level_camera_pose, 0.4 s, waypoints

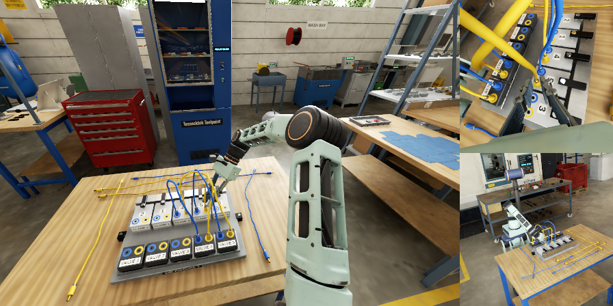R -86 558 493, -48 77 -41, -65 0 76, 21. Base. Head -12 33. Camera 670, 0 55 83, 100 0 0
R479639373452577459435500576021 B500500500 E500500

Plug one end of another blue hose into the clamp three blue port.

R494628383453583470447500585021
